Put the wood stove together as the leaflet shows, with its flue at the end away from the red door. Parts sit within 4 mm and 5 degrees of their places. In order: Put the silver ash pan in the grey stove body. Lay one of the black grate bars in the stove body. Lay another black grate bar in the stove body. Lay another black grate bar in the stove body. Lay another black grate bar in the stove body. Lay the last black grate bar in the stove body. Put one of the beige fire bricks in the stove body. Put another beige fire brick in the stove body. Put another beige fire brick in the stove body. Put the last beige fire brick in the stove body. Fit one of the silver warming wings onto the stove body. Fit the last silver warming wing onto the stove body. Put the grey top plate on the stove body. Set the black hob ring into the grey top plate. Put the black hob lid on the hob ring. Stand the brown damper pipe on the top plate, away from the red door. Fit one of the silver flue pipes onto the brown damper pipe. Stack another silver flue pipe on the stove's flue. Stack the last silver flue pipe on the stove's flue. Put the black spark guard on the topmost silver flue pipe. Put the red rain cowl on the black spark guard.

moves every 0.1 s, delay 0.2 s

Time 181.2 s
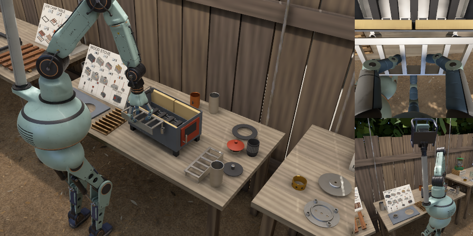C535 R450752619501600502530501405053t500464646i531517646m473515646e419608625

R500505500
R499504500
R500504500
R500505500
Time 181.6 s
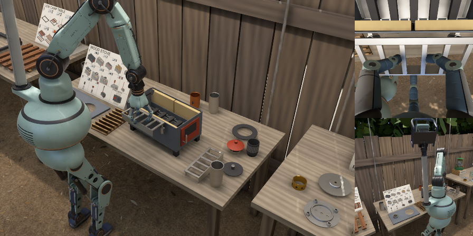C535 R450755619501600502530502404053t500464646i531517646m472515646e421609625

R500505500
R500505500
R500505500
R500505500
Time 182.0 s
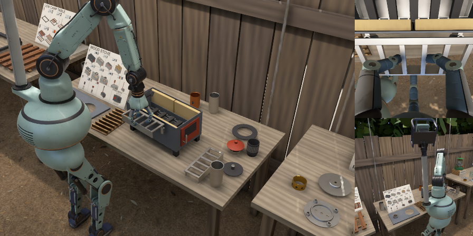C535 R450757619501600502530502404053t500464646i531517646m472515646e422611625

R500505500
R500504500
R500504500
R500505500
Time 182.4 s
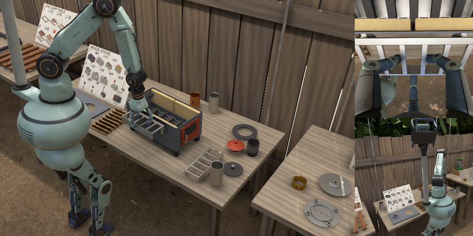C535 R450760619501600502530502405053t500464646i531517646m472515646e424613625

R500505501
R500503501
R500501500
hold
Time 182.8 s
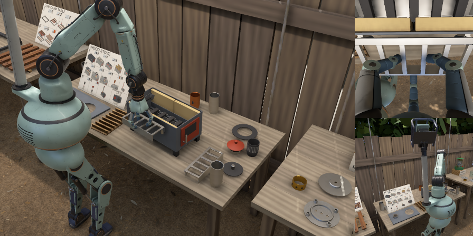C535 R450762619501600502530502405053t500464646i531517646m472515646e426615625

hold
R500501500t501513496i487486494m505496498
Rt500504499i496495499m502498500
Rt500499500i501500500m499501500
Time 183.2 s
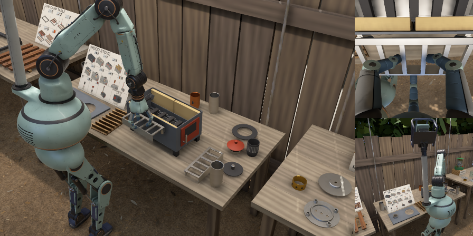C535 R450762619501600502530502405053t500464646i531517646m472515646e426615625

Rt500497500i503501500m497502500
Rt500495500i504502500m496502500
Rt500493500i507504500m490506500
Ri505503500m492505500
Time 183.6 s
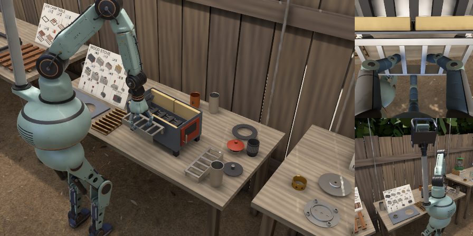C535 R450762619501600502530502405059t500461646i533519646m470517646e426615625

Rt500498500i503502500m495504500
R500498500i500501500
R500488500
R500478500
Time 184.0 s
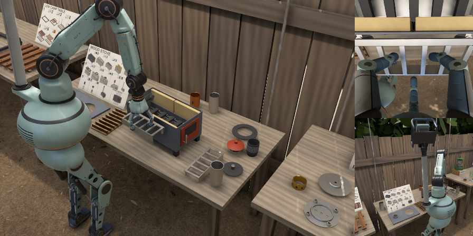C535 R450762619501600502530502405072t500455646i538522646m462522646e427615625

R499475500
R499477500
R500486500
hold
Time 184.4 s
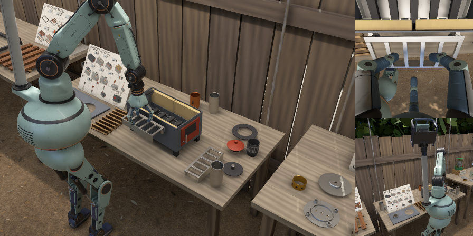C535 R450753619501600502530502405072t500455646i538522646m462522646e421609625

hold
hold
hold
R502491500t500499500i502501500m498501500
R504483500
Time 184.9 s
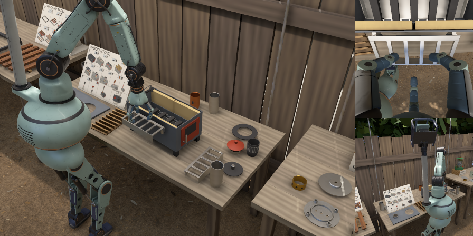C535 R450751619501600502530502405072t500455646i538522646m462522646e418607625

R507484500
R509489500t500499500
R507494500
hold
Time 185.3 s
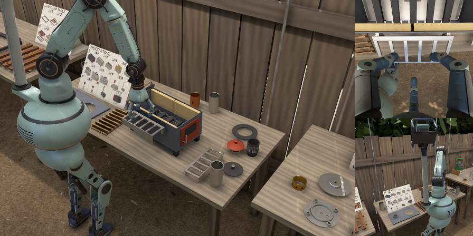C535 R451746619501600502530502405075t500455646i539523646m461523646e414604625

hold
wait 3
R500501500
hold
hold
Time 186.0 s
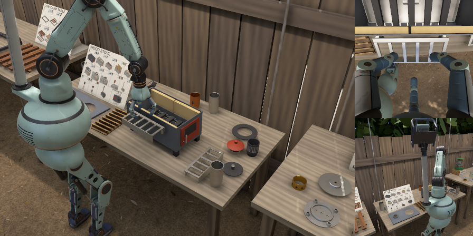C535 R453744619501600502530502405076t500454646i540523646m461523646e413603625

hold
B500498500
B501494500
B503488500
B504482500
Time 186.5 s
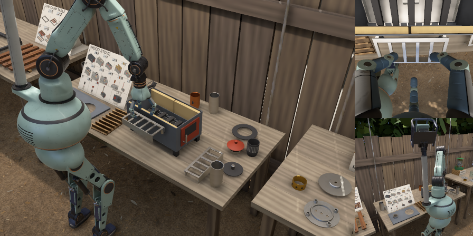C535 R453744619501600502530502405076t500454646i540523646m461523646e414604625

B505476500
B505471500
B506468500
B507467500
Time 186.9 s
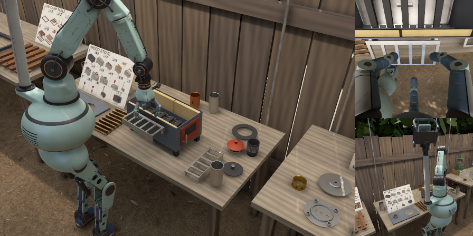C535 R460744616501600502530502405076t500454646i540523646m461523646e421604622

B507466500
B507465500
B507467500
B506471500
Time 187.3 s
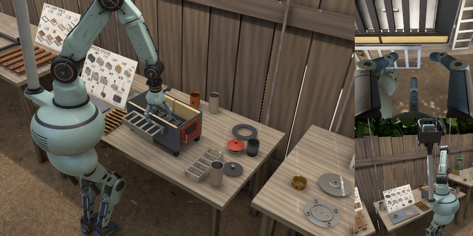C535 R473744609501600502530502405076t500454646i540523646m461523646e434604615

B505474500
B504479500
B503485500
B502491500
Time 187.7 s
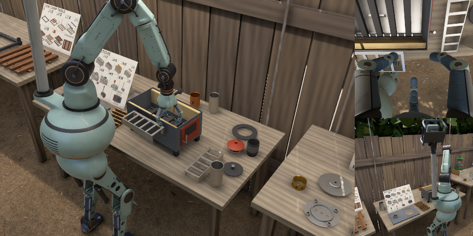C535 R486744603501600502530502405076t500454646i540523646m461523646e446604609

hold
hold
R511500495500503500500 B500500500
R527501488500506500500
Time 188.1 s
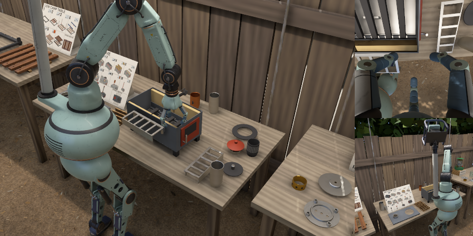C535 R490744601501600502530502405076t500454646i540523646m461523646e450604608

R542506482500508500500
R553510478499511500500
R555517476499513500500
R553526478499513500500
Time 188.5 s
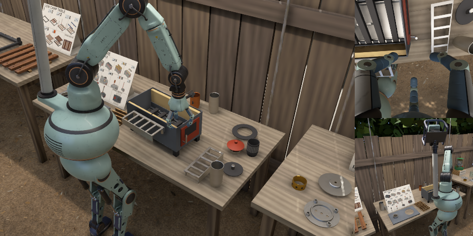C535 R500745597501600502522502403076t500454646i540523646m461523646e455608605

R547538480499513500500
R539547484499513499500
R528553489499511499500
R517555493499508499500
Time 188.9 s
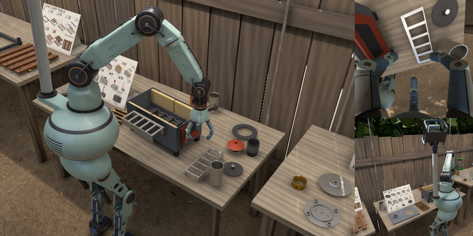C535 R523757587499600501503501400076t500454646i540523646m461523646e471625599

R509545497500506499500
R503532499500504499500
R500516500
hold
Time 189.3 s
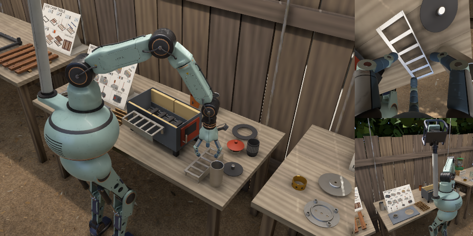C535 R532779583499600500489500401076t500454646i540523646m461523646e482646596

hold
hold
hold
R500507500
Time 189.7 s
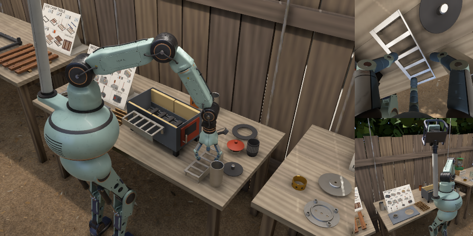C535 R532783583500600500488500401076t500454646i540523646m461523646e483649596

R499515500
R499520500
R499520500499501500500
R500517500
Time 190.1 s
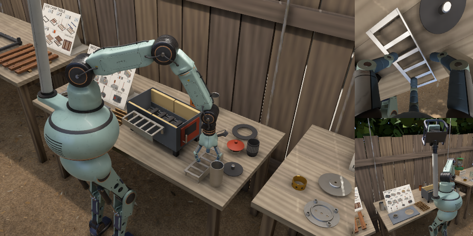C535 R532787583500600500488500401076t500454646i540523646m461523646e484651595

R500514500500500500500
R500508500
R500503500
hold
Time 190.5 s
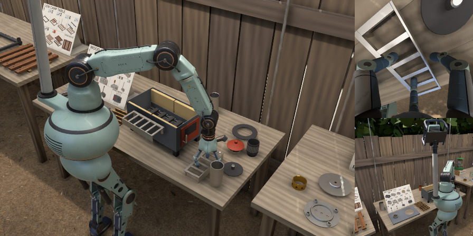C535 R531794583500600500487499401076t500454646i540523646m461523646e485657595

hold
Rt500506500i495497500m505497500
Rt500512500i490494500m510494500
Rt500512500i490494500m510494500
Rt500512500i490494500m510494500
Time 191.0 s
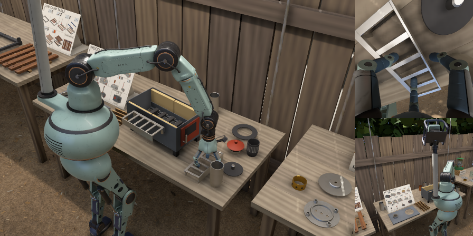C535 R531794583500600500487500401070t500457646i538522646m463522646e485658595

Rt500502499i498499499m503498499
Rt500508497i491495497m511492496
Rt500514495i484490494m519487492
Rt500516495i482489493m521486492
Rt500516495
